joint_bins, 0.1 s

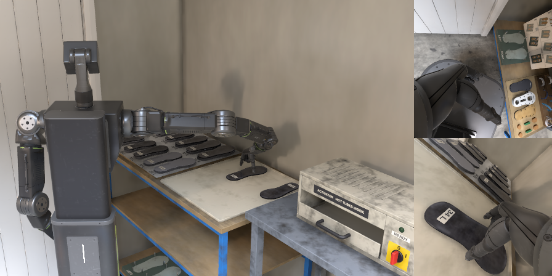R joints 62 96 -96 58 156 -65 -96, 312 -643 875, -1 8 -100, 83 56 4, 55, tips 13 -8 104, 12 83 106, 5 37 62, -8 34 55, -18 33 50. L joints -22 3 -25 56 61 -14 32, 154 11 471, -3 -88 -48, -53 -39 75, 81, tips 13 10 103, 18 -89 104, 3 -90 105, -10 -90 102, -24 -88 86. Torso joints 711. Base. Camera -1740 -425 1804, 93 -2 -36, -2 -100 0

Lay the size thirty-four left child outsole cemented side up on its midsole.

126 125 125 124 132 128 124 175 128 128 128 128 128 128 128 128 128 128 128 128 128 128 128 128 128 128 128 128 128 128 255 128 128 128 128 128 128 128 128 128 128 128 128 128 128 128 128 128 128 128
